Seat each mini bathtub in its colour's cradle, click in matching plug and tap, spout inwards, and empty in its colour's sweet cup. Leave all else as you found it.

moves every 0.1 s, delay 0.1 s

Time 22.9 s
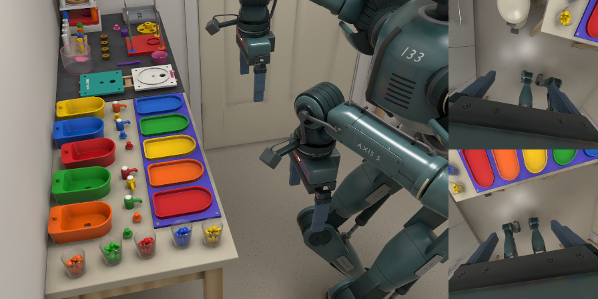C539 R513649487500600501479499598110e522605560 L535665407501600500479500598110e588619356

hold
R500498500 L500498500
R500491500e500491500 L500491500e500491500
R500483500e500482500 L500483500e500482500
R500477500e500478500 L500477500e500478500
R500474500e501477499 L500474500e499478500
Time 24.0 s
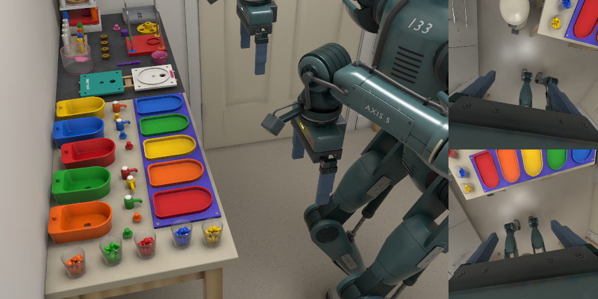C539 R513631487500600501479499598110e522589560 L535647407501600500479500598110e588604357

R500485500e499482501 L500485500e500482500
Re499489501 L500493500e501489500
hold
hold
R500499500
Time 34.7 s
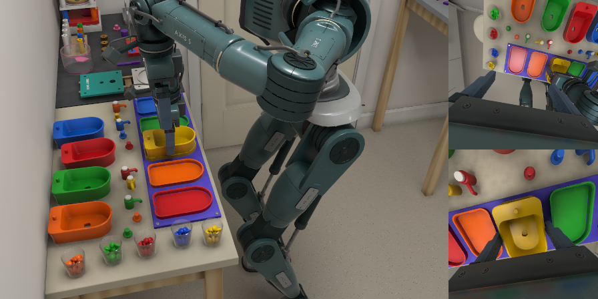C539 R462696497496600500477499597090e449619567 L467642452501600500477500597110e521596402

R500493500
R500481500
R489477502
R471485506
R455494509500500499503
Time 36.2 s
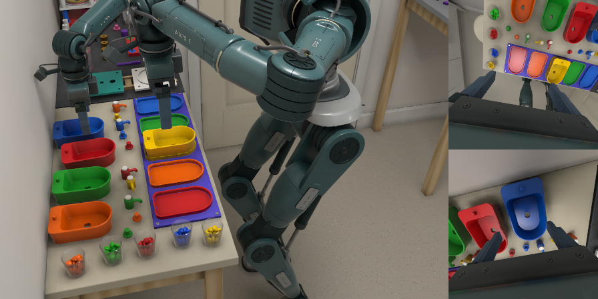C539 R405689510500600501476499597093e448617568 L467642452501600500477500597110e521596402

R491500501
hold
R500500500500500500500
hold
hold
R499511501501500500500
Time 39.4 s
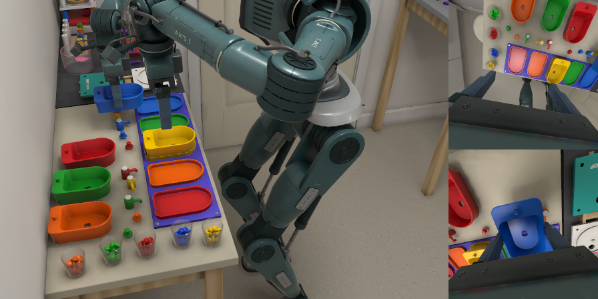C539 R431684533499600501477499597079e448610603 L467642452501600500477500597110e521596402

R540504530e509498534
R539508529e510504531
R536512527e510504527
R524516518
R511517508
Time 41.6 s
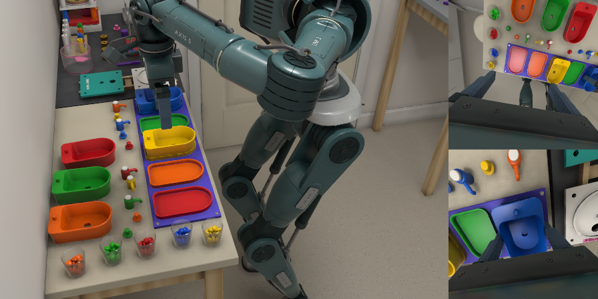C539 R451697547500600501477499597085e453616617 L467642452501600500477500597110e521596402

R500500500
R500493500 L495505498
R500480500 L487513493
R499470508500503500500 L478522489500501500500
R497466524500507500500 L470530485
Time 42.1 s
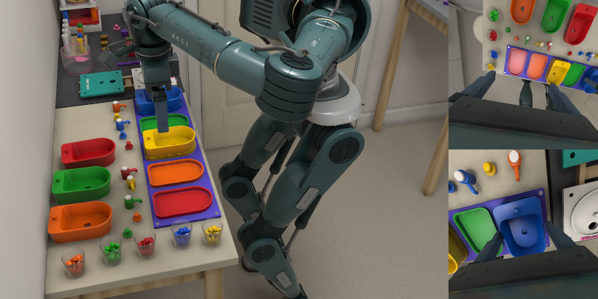C539 R451691547500600501477499597090e453612619 L463646450501600500478500597110e519598403

R495465535500510500470 L465534483
R494465540500512500500 L463536482500501500500
R494467540500512499500 L463536482500501501482
R495467541500511499500 L463536482500501501500
R496471535500510500500 L464536482
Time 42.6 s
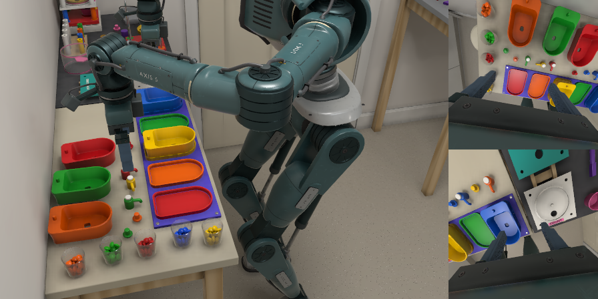C539 R448672567501600501497499600063e468604640 L444665441501600501479500598103e509606407

R497479526500508500500 L464536482500501501500
R497487516501505500500 L463536482500501501500
R498495507 L464534482e472514522
L468530485500501501500
L476522489
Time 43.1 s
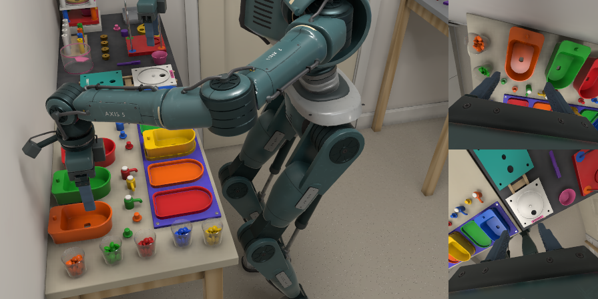C539 R447664577500600501507499600060e474603646 L425684432501600501481500598092e495614418

L485513493
L493505497
hold
L500500500
hold
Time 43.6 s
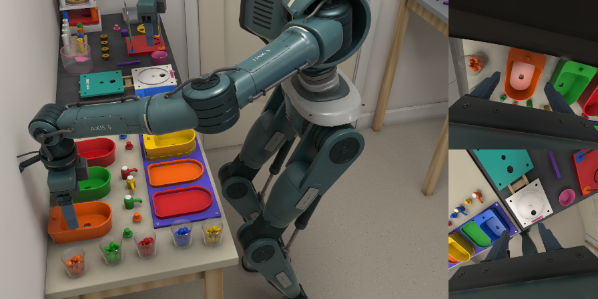C539 R447664577500600501507499600060e474603646 L420689429501600501482499598092e492617422

L501506500
L502517499499500500500
L502522499
L501520500
L500514501
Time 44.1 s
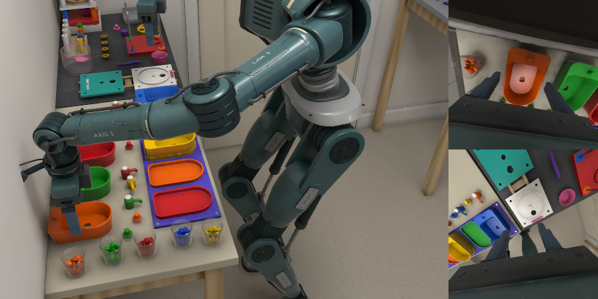C539 R447664577500600501507499600060e474603646 L421696429501600500481500598092e492620423

L500508500
L500504499
L500502500
hold
L500500500500500500460
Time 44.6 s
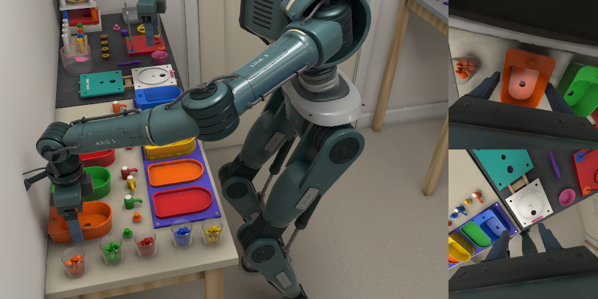C539 R447664577500600501507499600060e474603646 L421699429501600500482500598092e492622424

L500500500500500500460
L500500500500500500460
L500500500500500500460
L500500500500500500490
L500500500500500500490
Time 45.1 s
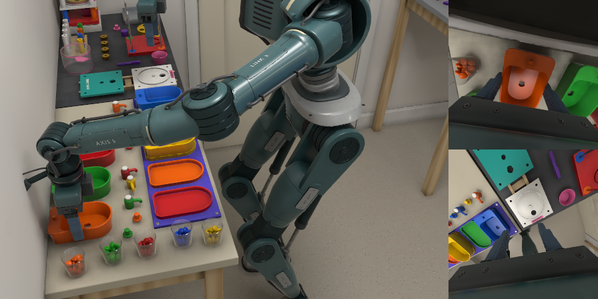C539 R447664577500600501507499600060e474603646 L421699429501600500482500598079e492622424

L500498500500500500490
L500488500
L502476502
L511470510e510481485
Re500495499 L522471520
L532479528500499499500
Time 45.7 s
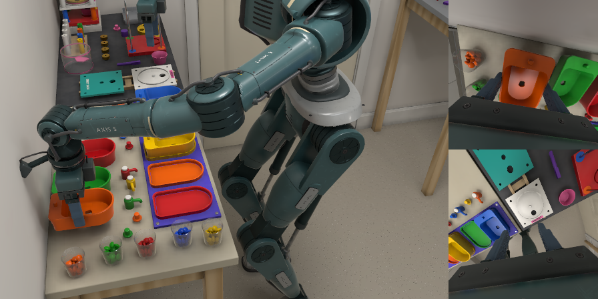C539 R447664577500600501507499600060e474603646 L424689432500600500482500598079e494617420

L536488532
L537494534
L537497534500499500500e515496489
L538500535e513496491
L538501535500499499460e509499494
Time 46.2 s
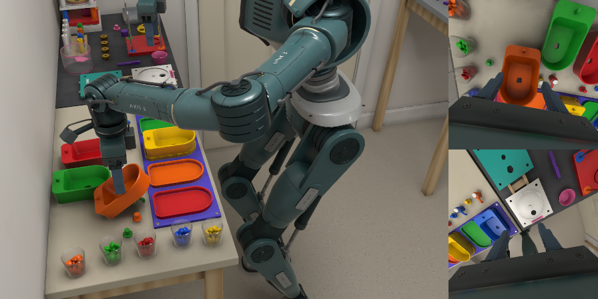C539 R447664577500600501507499600060e474601646 L445684451500600499480501598069e505612410

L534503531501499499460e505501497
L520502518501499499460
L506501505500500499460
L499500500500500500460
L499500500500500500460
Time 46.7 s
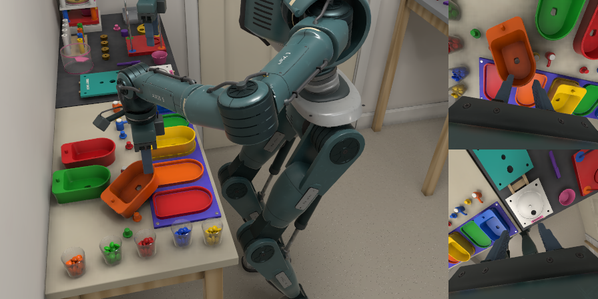C539 R447664577500600501507499600060e474601646 L455685460501600500479501598031e506612409

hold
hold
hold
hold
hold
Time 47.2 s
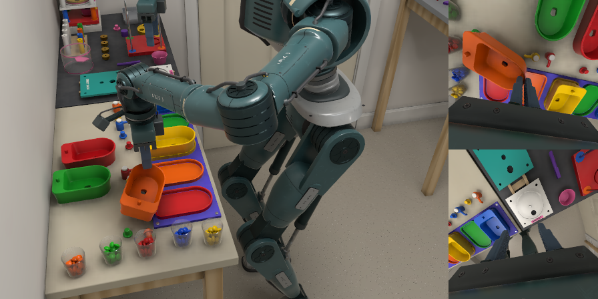C539 R447664577500600501507499600060e474601646 L455684460501600500479501598005e506612409

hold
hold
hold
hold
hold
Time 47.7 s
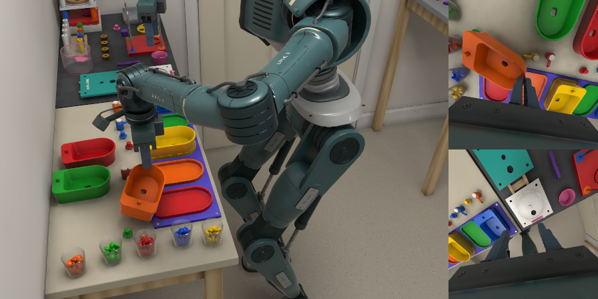C539 R447664577500600501507499600060e474601646 L455684460501600500479500598005e506612409

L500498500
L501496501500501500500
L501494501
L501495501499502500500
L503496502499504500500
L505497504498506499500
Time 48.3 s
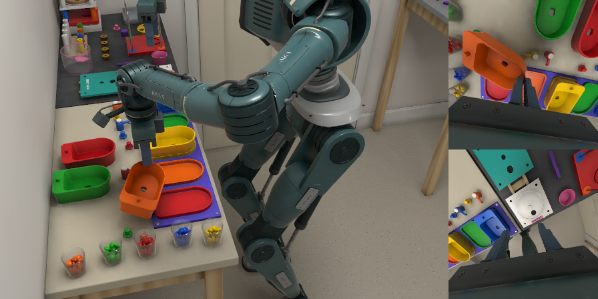C539 R447664577500600501507499600060e474601646 L455682460501600499481501598005e506611409

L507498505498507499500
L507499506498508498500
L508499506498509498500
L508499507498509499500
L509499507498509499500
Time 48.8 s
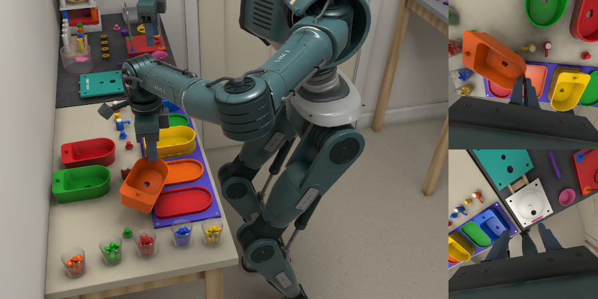C539 R447664577500600501507499600060e474601646 L459681463503600495496505600005e505611410

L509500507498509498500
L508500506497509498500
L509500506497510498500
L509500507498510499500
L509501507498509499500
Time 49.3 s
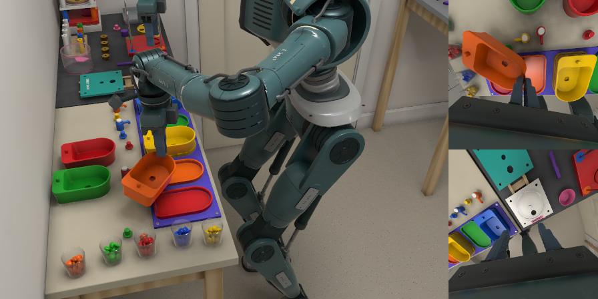C539 R447664577500600501507499600060e474601646 L464681466504599490514509599005e503611411

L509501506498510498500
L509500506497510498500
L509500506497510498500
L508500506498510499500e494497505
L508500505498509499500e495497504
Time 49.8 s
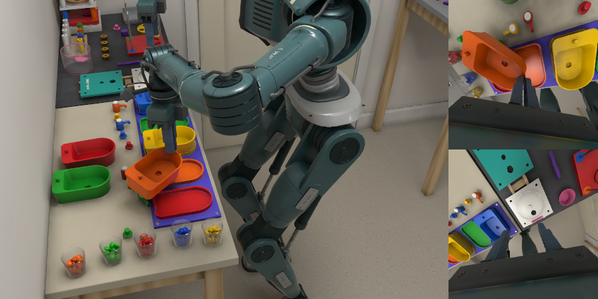C539 R447664577500600501507499600060e474601646 L469682470505599485532512594005e500610414

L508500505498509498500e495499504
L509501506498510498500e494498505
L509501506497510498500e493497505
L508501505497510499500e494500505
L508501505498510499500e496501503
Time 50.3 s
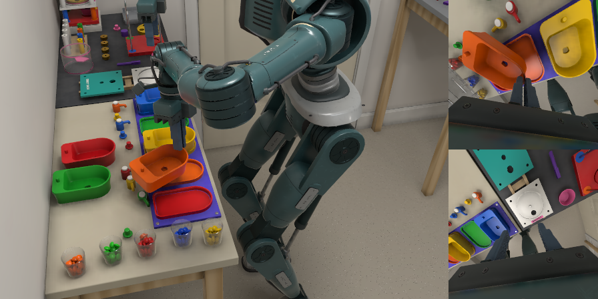C539 R447664577500600501507499600060e474601646 L473682473504598480549515586005e497610416

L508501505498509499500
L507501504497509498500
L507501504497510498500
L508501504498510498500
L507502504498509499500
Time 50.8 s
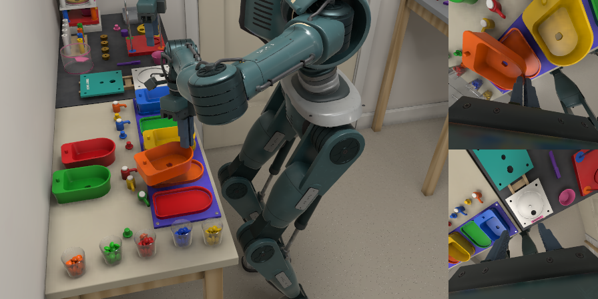C539 R447664577500600501507499600060e474601646 L477682475503597476563517576005e494610418

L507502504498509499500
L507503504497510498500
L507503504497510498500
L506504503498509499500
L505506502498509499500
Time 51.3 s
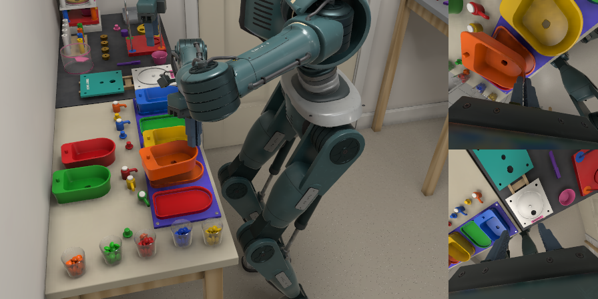C539 R447664577500600501507499600060e474601646 L481684477501596471578518561004e491611422

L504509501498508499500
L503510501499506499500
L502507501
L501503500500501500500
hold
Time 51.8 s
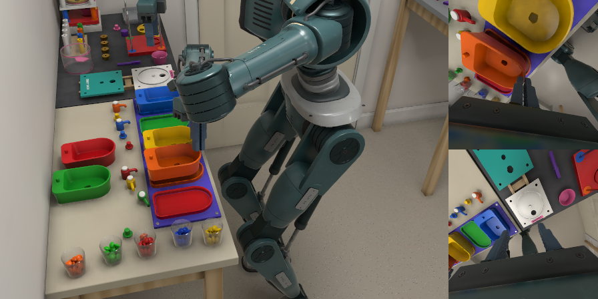C539 R447664577500600501507499600060e474601646 L483688478499595469584518552004e490613423

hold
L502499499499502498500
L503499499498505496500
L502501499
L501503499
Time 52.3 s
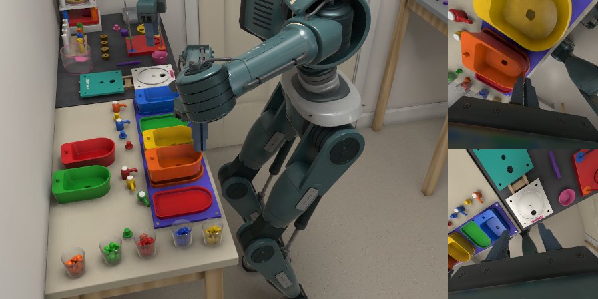C539 R447664577500600501507499600060e474601646 L484688477501595468587515547004e489612424

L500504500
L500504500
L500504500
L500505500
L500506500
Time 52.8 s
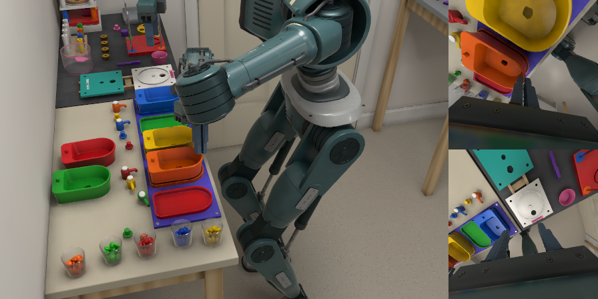C539 R447664577500600501507499600060e474601646 L484690477501595467587516547004e489614424

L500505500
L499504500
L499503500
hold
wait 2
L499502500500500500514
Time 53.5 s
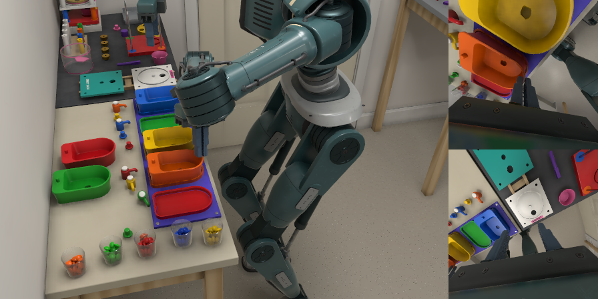C539 R447664577500600501507499600060e474601646 L485692477501595467587515547004e489615425

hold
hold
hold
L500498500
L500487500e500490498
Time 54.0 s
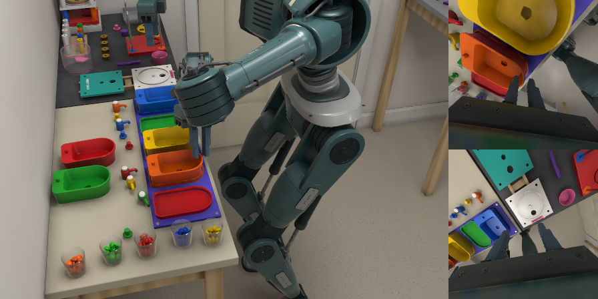C539 R447664577500600501507499600060e474601646 L484692477501595467587515547018e489615425

L498477499500499500500e501483496
L488482496502493500500
L476493493504487500540
L468500491504483501540
L466502491504482501540
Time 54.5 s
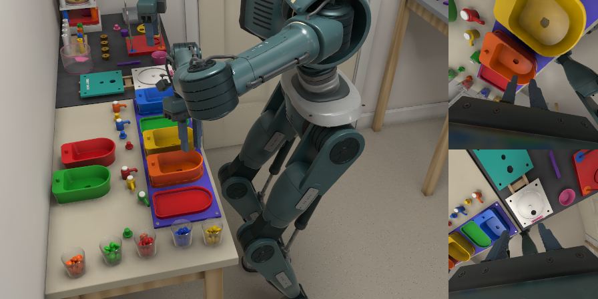C539 R447664577500600501507499600060e474601646 L475686475506596472577514562033e491610421

L467502491505482501540
L466502491505481502540
L466502491504482502540
L466502491504483503532e498500502
L466502491504482503500
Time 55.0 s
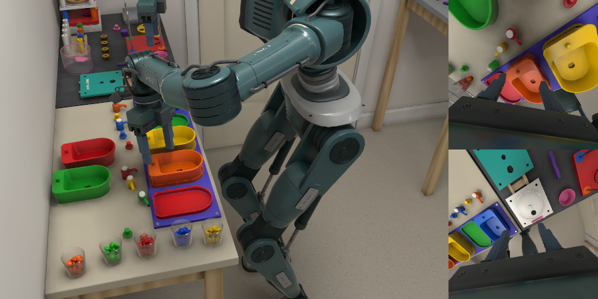C539 R447664577500600501507499600060e474601646 L458687471511598482554509583074e492612421

L465502491504482503500
L465502491504482503500
L465502491504482504500
L465502491503482504500
L465502491503482504500
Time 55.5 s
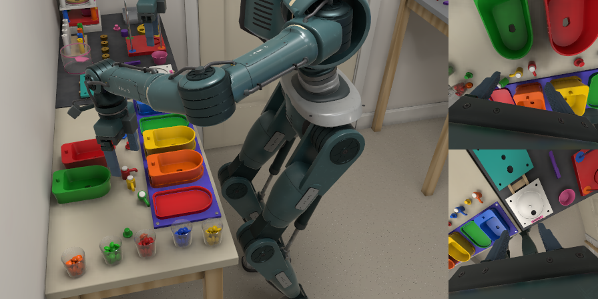C539 R447664577500600501507499600060e474601646 L438688465510599493519505598092e489615425

L464502491503483505500e490503512
L465502490502483505500e490502513
L466502490502483505500e488504515
L467502491502484504500e490505516
L474501493501487504500e490503514
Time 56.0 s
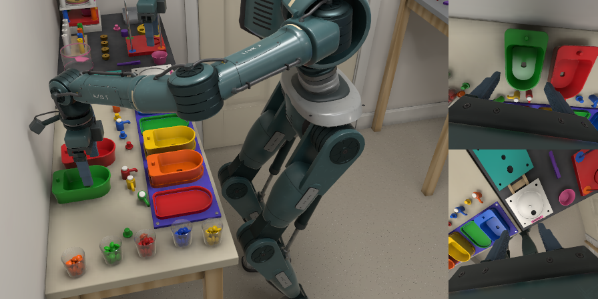C539 R447664577500600501507499600060e474601646 L420690461504600499490501599092e485616431

L482500495500491503500
L491500497500496502500
hold
L500500500500500500500
L500500500
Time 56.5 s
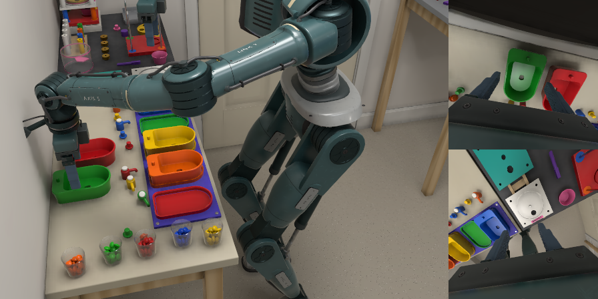C539 R447664577500600501507499600060e474601646 L414690459501600500478500598092e482617435

hold
L500502500
L502511500
L503519500
L502520500
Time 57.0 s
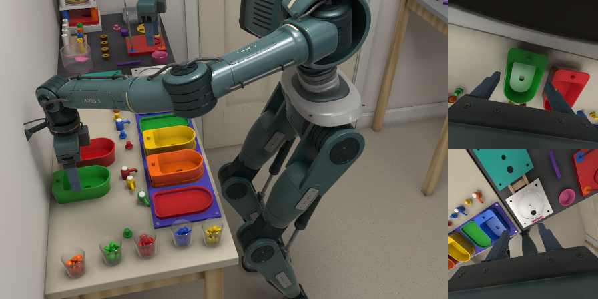C539 R447664577500600501507499600060e474601646 L414693459501600500478500598092e482618436

L500516500
L500511501
L500507501
hold
hold
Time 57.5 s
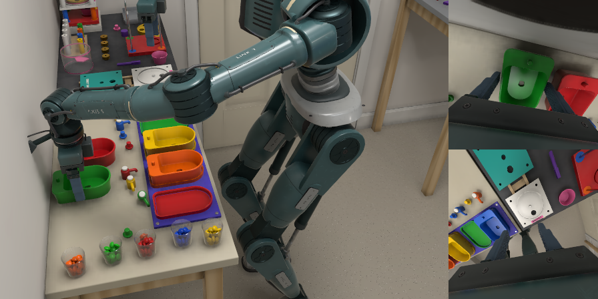C539 R447664577500600501507499600060e474601646 L414699459501600500479500598092e482623437

L500500500500499500460
L500500500500499500460
L500500500500500500460
L501500500500500500460
L501500500500500500490
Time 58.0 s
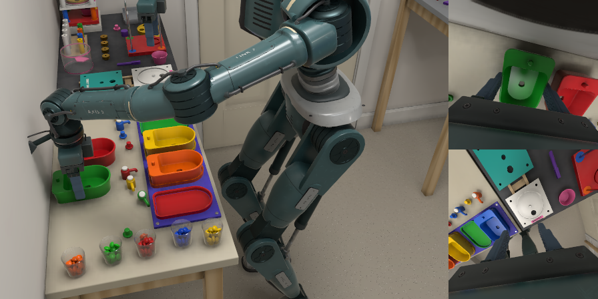C539 R447664577500600501507499600060e474601646 L414699459501600500478500598079e482623437

L500500499500500500490
L500498500500500500490
L500487500
L501474502
L507466512e502479490
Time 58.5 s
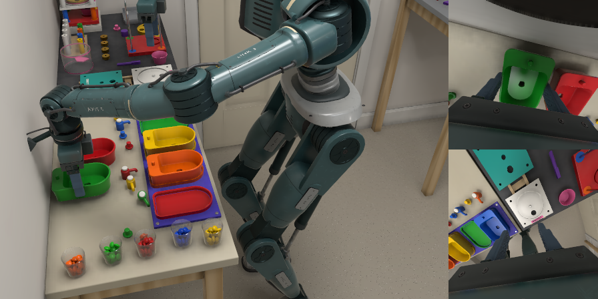C539 R447664577500600501507499600060e474601646 L415696459501600500478500597079e482622436

L515465523
L522473533
L527484539
L528492543
L529496544
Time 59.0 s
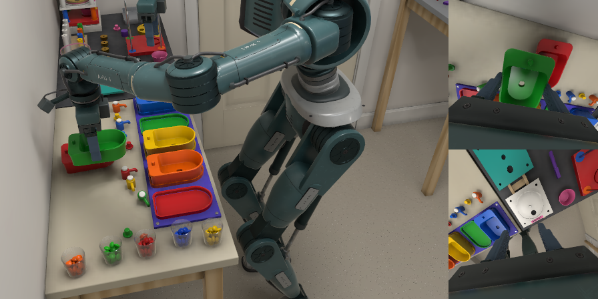C539 R447664577500600501507499600060e474601646 L425682475500600500478500597079e484613431

L529499545
L529500545e492498512
L529500544
L529500544
L529503544
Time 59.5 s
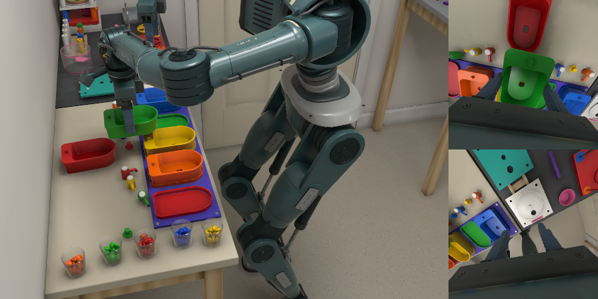C539 R447664577500600501507499600060e474601646 L441681499500600500478500597079e481612436

L528506543
L527512541
L524518536500500500500
L515522523e494510520
L506522510
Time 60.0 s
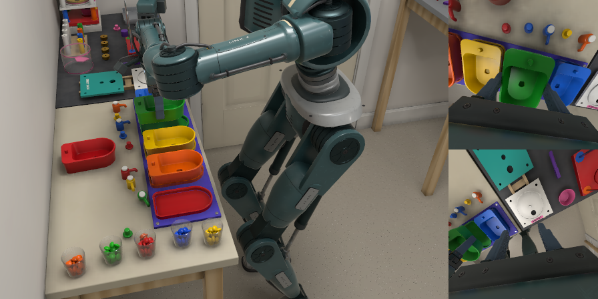C539 R447664577500600501507499600060e474601646 L456687520501600500478500597079e476617448

L501513502
hold
hold
hold
L500503500
L500506499
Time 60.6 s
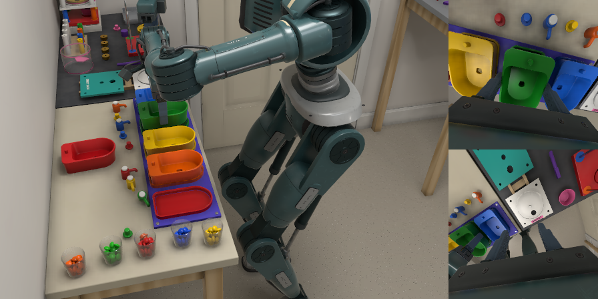C539 R447664577500600501507499600060e474601646 L457692521501600501478500597079e476620451

L500508500
L499508500
L500507500
L500506500
L500505500
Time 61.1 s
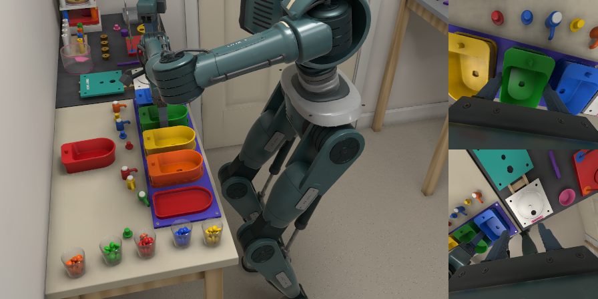C539 R447664577500600501507499600060e474601646 L457696521501600501478500597079e476622451

L500503500
hold
hold
L500501500499500500511
hold
hold
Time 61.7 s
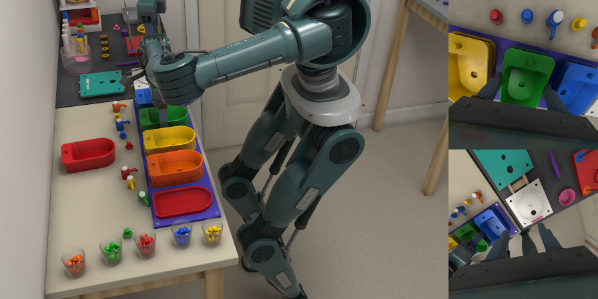C539 R447664577500600501507499600060e474601646 L457697521501600500478500597087e476622452

hold
L500493500
L500482500
L493478494
L481482484
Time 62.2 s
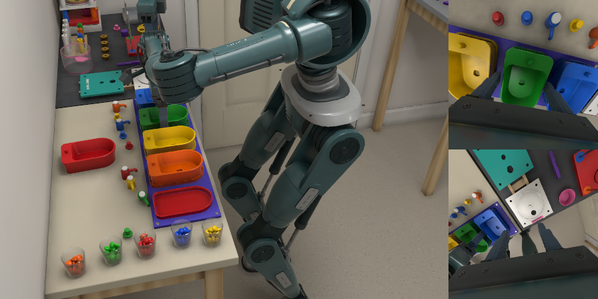C539 R447664577500600501507499600060e474601646 L456694521501600500478500597090e476621451

L470488475500499500503
L465495470500498500500
L462499468e503496491
L461500468500499500500e502496494
L461500468500498500500e501498497
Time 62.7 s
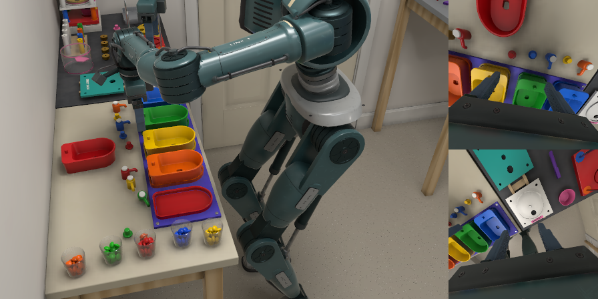C539 R447664577500600501507499600060e474601646 L441688508501600500476500597093e477617445

L462500469
L463500469500499500500
L464501470500499500500
L468501474
L476501480500499501500
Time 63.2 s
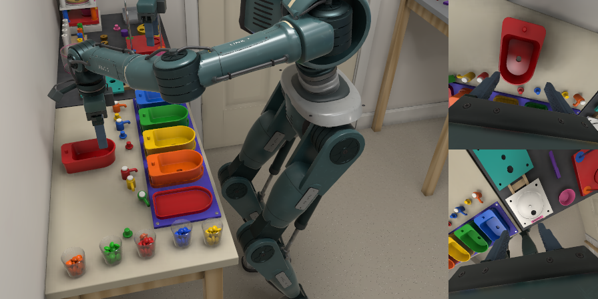C539 R447664577500600501507499600060e474601646 L418689490502600500473500596093e476618448

L486501488
L494501495
hold
L500500500
hold
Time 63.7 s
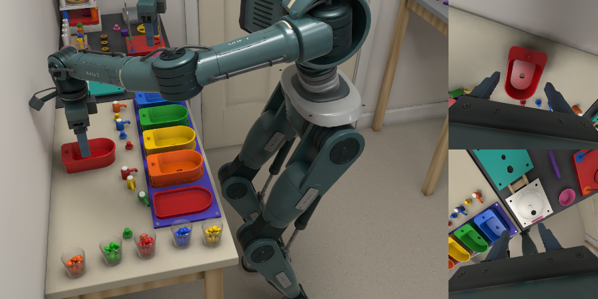C539 R447664577500600501507499600060e474601646 L413689486501600500473500596093e476619449

L500506500
L500517500e498504505
L500522500e498508507
L499519500
L500514500
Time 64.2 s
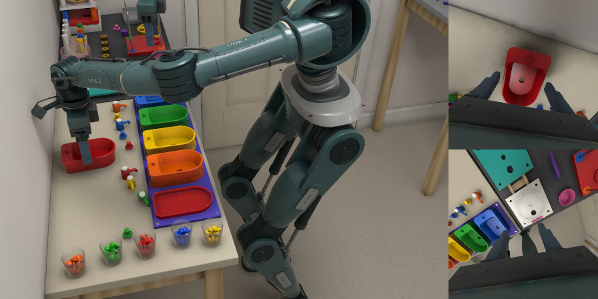C539 R447664577500600501507499600060e474601646 L413697486501600500473500596093e476622451

L500509500
L500504500
hold
hold
L500500500500500500460
L500500500500500500460
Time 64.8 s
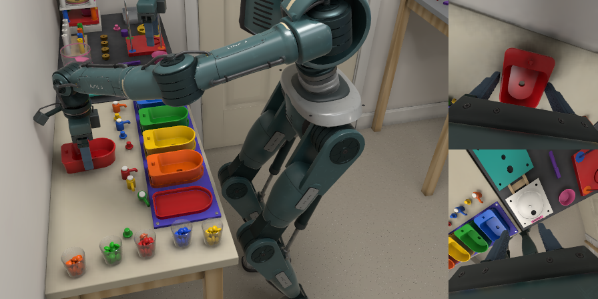C539 R447664577500600501507499600060e474601646 L413699486501600500473500596093e476623452

L500500500500500500460
L500500500500500500460
L500500500500500500490
L500500500500500500490
L500498500500500500490
L500488500
